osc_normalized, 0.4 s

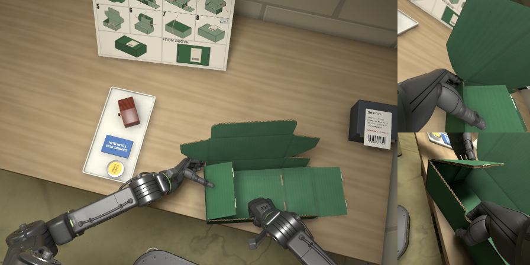R 386 -134 850, -19 -8 -98, 71 68 -19, 0, tips 15 31 103, 16 41 103, 3 38 102, -10 37 100, -23 40 91. L 451 32 896, 23 -92 -33, -79 -37 48, 81, tips 19 11 103, 17 -81 107, 4 -87 106, -10 -90 103, -24 -83 88. Base. Camera 194 -38 2043, 30 12 -95, 37 -93 0

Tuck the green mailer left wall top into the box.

[0.000, 0.000, 0.000, 0.000, 0.000, 0.000, 1.00, 0.000, 0.000, 0.000, 0.000, 0.000, 0.000, 0.000, 0.000, 0.000, 0.000, 0.000, 0.000, 0.000, 0.000, 0.000, 0.002, -0.001, -0.031, 0.000, 0.000, 0.000, -0.44, 0.005, -0.047, 0.007, 0.001, 0.034, -0.002, 0.000, 0.024, -0.001, 0.000, 0.008, -0.001, 0.000, 0.011, 0.006, 0.000, 0.000, 0.000]
